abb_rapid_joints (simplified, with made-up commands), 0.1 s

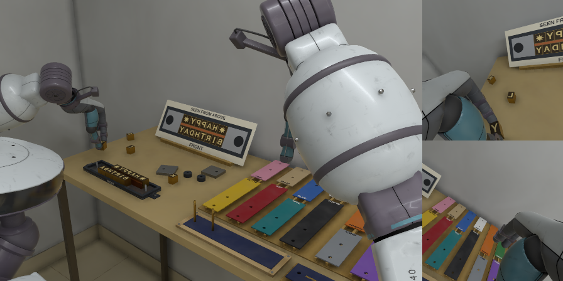R joints 162 62 -61 109 -89 110 -133, 650 -320 287, 0 0 -100, 100 0 0, 119, tips 21 -14 152, 30 130 154, 6 130 155. L joints 153 77 -76 126 73 -98 82, 691 386 83, 12 -12 -99, -81 -58 -3, 8, tips 21 -37 153, 24 -76 155, 9 -55 80. Torso joints 80. Base. Camera 24 -617 562, 71 59 -38, 64 -77 1
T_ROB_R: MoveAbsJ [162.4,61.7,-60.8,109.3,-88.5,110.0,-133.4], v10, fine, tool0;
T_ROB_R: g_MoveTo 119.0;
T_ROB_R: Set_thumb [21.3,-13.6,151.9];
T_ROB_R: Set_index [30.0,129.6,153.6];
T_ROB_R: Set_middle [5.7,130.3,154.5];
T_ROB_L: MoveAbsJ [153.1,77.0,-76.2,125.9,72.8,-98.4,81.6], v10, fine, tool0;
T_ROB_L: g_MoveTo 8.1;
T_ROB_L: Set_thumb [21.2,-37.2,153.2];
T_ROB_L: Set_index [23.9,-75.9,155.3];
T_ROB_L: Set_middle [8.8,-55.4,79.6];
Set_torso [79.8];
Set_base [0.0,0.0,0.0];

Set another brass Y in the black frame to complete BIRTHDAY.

T_ROB_L: MoveAbsJ [150.4,81.9,-73.8,128.5,80.2,-86.5,65.5], v300, fine, tool0;
T_ROB_L: g_MoveTo 0.0;
T_ROB_L: Set_thumb [22.3,-49.6,150.2];
T_ROB_L: Set_index [25.7,-64.4,151.3];
T_ROB_L: Set_middle [8.8,-55.4,79.4];
Set_base [-0.1,0.0,0.0];
